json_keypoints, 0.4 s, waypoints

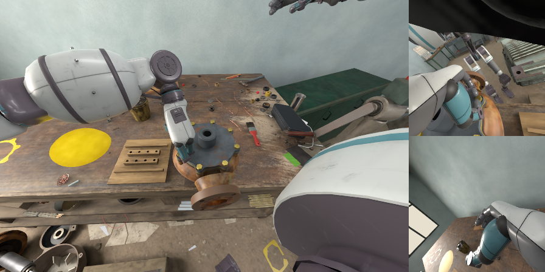R 546 -679 507, 31 87 -38, 94 -34 -2, 84, tips 21 6 153, 30 110 155, 6 110 155. L 451 -154 181, -3 3 -100, 99 -15 -4, 3, tips 25 -41 133, 27 -73 137, 9 -56 79. Base. Head -38 48. Camera 202 -49 557, 53 -42 -74, -62 -78 0
{"right": {"points": [509.3, -784.0, 552.7, 497.6, -661.7, 508.0, 595.2, -697.2, 506.1], "thumb": [21.0, 5.8, 153.2], "index": [30.2, 109.9, 155.0], "middle": [5.7, 110.2, 154.8]}, "left": {"points": [455.2, -157.3, 301.2, 462.2, -155.5, 180.9, 439.8, -152.0, 181.8], "thumb": [25.3, -41.4, 133.3], "index": [27.4, -73.0, 137.0], "middle": [9.0, -55.9, 79.0]}, "base": [0.0, 0.0, 0.000], "head": [-0.670, 0.837]}

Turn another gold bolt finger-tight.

{"right": {"points": [509.5, -783.7, 552.8, 498.0, -661.4, 508.0, 595.3, -696.9, 506.1], "thumb": [20.6, 5.7, 153.2], "index": [30.2, 110.1, 154.9], "middle": [5.5, 110.9, 154.8]}, "left": {"points": [455.3, -156.9, 301.1, 467.7, -155.8, 180.6, 435.2, -150.6, 181.9], "thumb": [25.3, -33.4, 133.8], "index": [25.4, -83.1, 136.0], "middle": [9.0, -55.4, 82.5]}, "head": [-0.667, 0.837]}
